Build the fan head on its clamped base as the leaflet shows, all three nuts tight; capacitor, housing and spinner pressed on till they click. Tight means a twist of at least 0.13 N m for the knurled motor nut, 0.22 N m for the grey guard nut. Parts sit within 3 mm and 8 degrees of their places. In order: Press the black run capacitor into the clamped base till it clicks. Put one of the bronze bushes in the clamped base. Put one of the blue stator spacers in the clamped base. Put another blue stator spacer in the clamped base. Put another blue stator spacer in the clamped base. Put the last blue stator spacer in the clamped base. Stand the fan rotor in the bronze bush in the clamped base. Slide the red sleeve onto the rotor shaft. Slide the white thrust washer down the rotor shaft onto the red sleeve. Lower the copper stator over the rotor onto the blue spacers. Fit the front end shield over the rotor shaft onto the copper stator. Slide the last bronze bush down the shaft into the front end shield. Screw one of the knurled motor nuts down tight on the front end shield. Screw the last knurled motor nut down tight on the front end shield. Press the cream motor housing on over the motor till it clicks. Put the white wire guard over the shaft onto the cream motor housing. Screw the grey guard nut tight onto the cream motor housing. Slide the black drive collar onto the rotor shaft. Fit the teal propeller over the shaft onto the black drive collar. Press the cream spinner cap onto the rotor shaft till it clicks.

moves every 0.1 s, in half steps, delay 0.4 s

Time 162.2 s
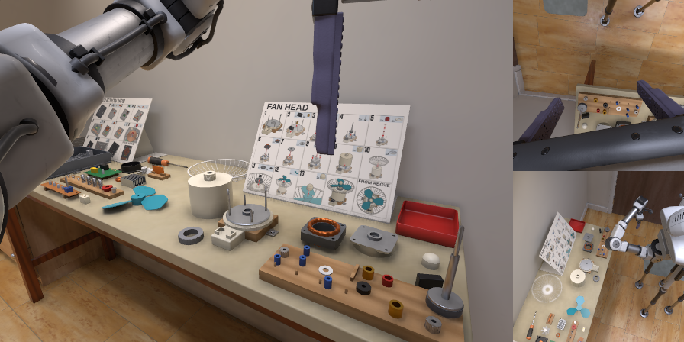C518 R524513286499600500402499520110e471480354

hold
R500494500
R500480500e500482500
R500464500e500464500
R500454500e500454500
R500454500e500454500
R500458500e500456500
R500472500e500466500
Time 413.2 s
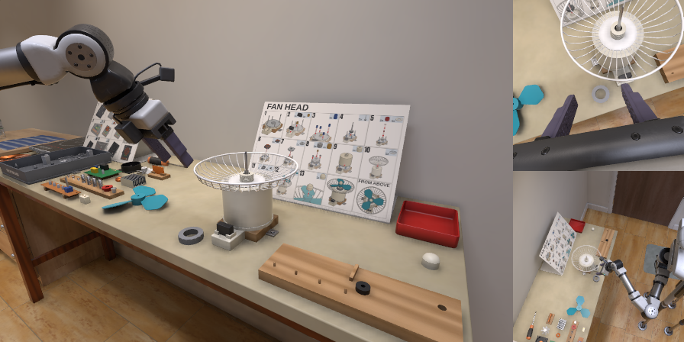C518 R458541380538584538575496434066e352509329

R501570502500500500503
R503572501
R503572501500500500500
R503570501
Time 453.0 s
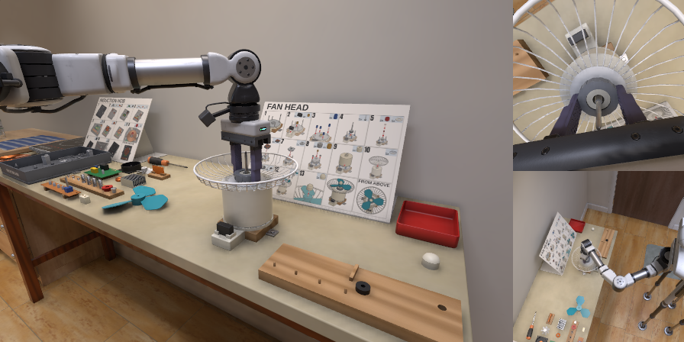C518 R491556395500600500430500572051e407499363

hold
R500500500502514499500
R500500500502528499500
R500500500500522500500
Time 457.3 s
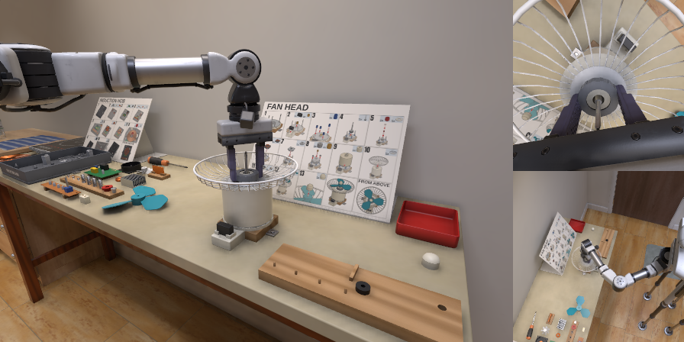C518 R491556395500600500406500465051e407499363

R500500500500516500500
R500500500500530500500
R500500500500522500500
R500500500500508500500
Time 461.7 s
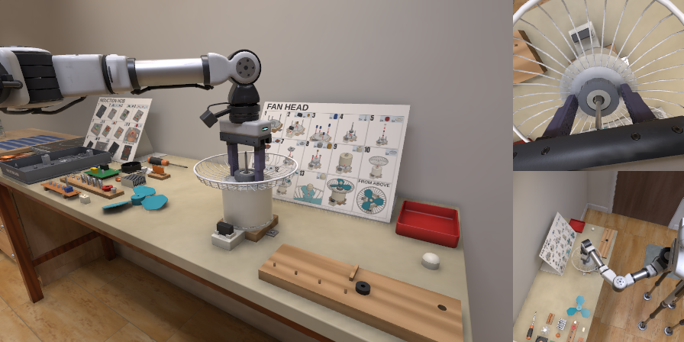C518 R491556395500600500417500556065e407500363

R500500500500394500500
R500500500500394500500
R500500500500394500500e500506500
R500500500499394498500
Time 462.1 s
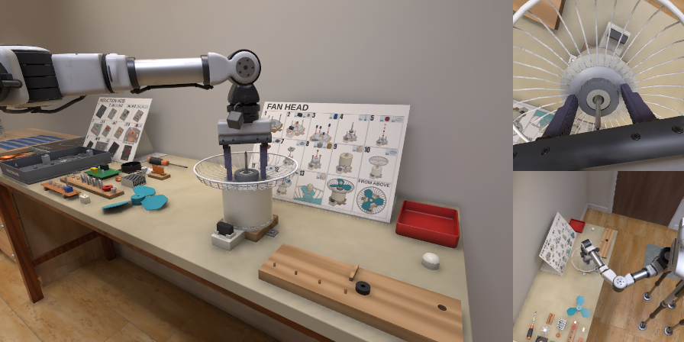C518 R491556395500600500402500481065e407499363

R500500500499394498500
R500500500500394500500
R500500500500394500500
R500500500500394500500
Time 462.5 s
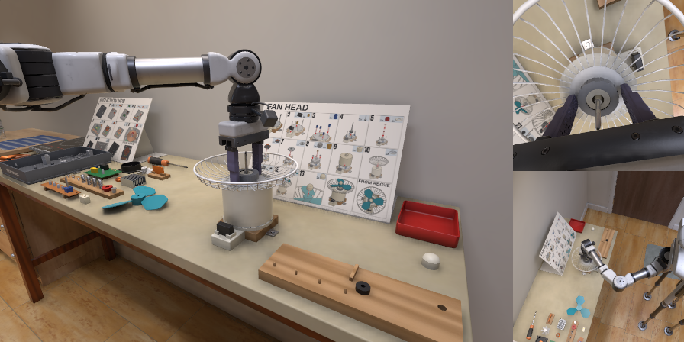C518 R491556395500600500444500417065e407499363

R500500500500394500500
R500500500500394500500
R500500500500394500500
R500500500500394500500e497504499
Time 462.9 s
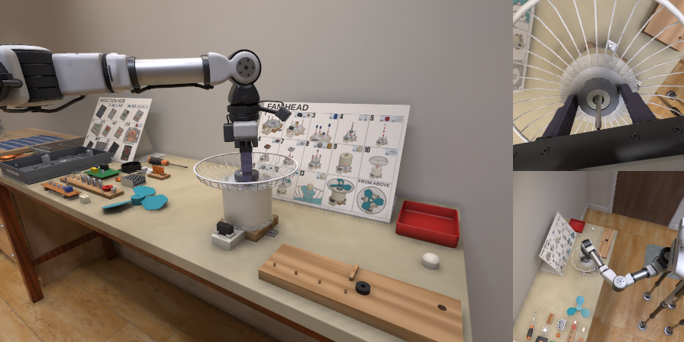C518 R491556395500600500519500402065e407499363

R502500499502394499500
R502500499500392500500
R500500500500392500500
R500500500500394500500
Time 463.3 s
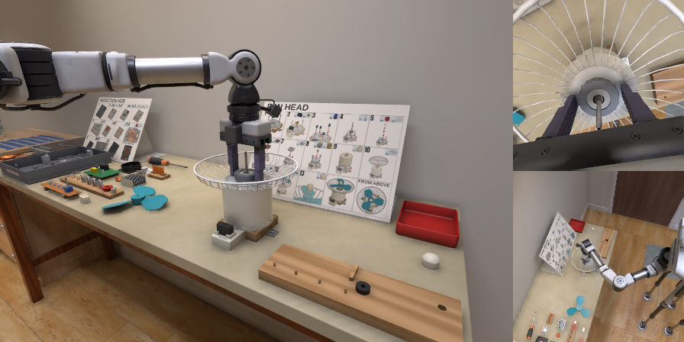C518 R491556395500600500583500444065e407498363

R500500500499394498500
R500500500499394498500
R498500501500394500500e497502499
R500500500500402500500
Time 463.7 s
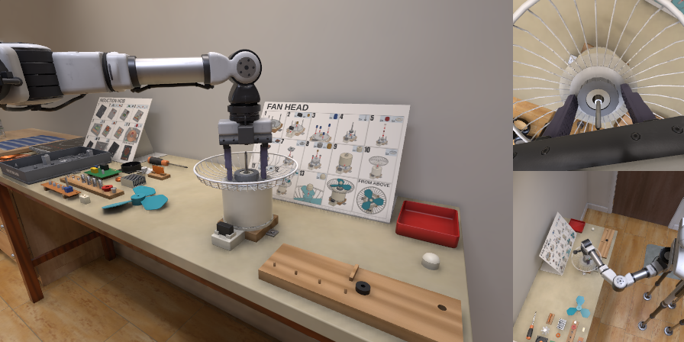C518 R491556395500600500598500520065e407499363

R500500500500438500500
R500500500500476500500
hold
R500500500500500500460
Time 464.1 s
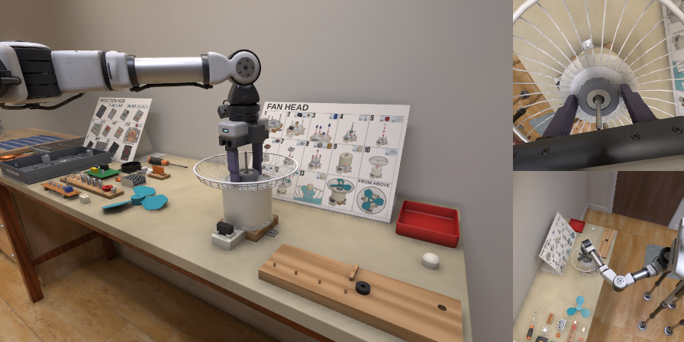C518 R491556395500600500556500583065e407498363

R500500500500500500460
R500500500500500500460
hold
R500500500500502500460
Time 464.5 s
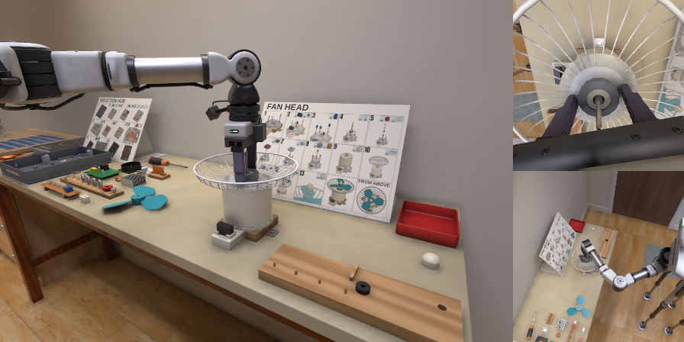C518 R491556395500600500530500595065e407498363

R500500500500500500490
R500500500500508500490
R500500500500544500490
R500500500500582500500
R500500500501602502500
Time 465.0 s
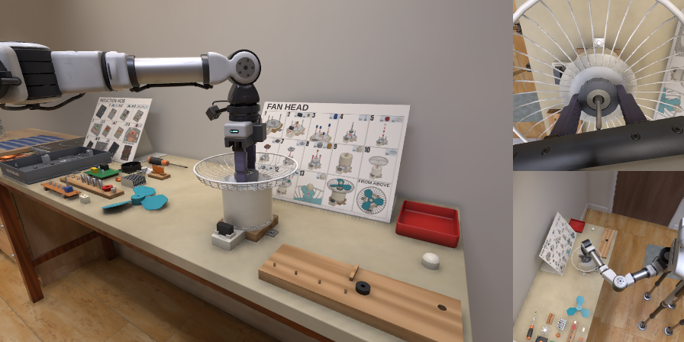C518 R491556395500600500531500595051e407498363

R500500500501606502500
R500500500500606500500
R500500500500606500500e497508499
R500500500501606502500
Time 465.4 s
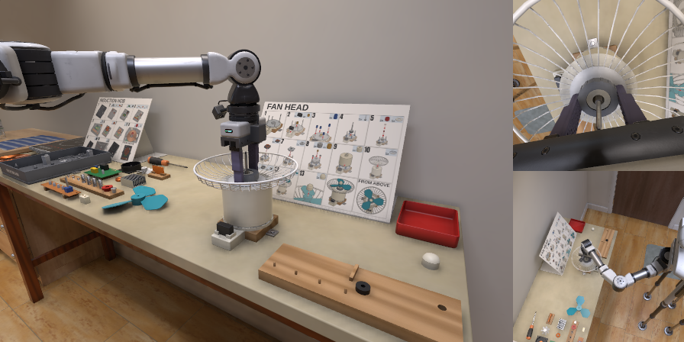C518 R491556395500600500558500581050e407498363

R500500500501606502500
R500500500500608500500
R499500498500608500500
R498500501503606501500
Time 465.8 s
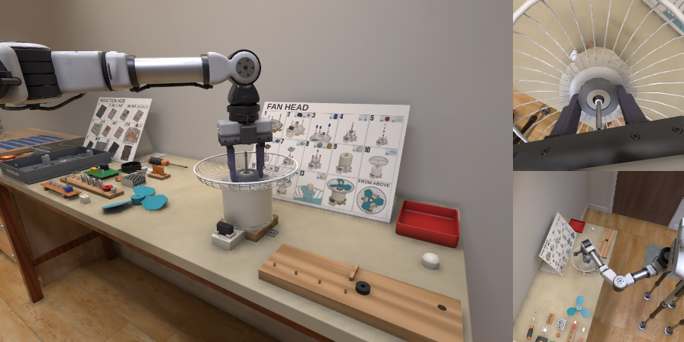C518 R491556395500600500599500517050e407499363

R500500500503606501500
R500500500500606500500
R500500500500606500500
R500500500501606502500
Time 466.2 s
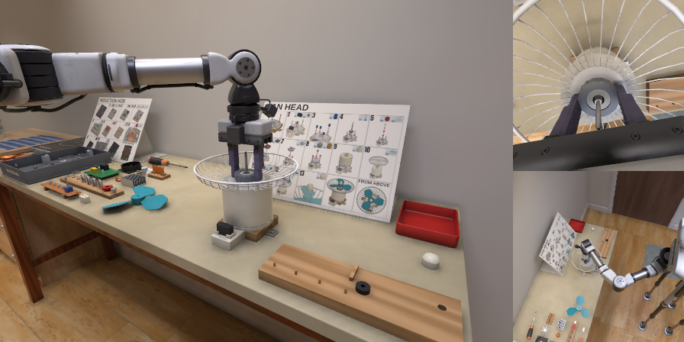C518 R491556395500600499581500442050e407499363

R500500500501606502500
R500500500500606500500
R500500500500606500500e498510501
R500500500502606499500
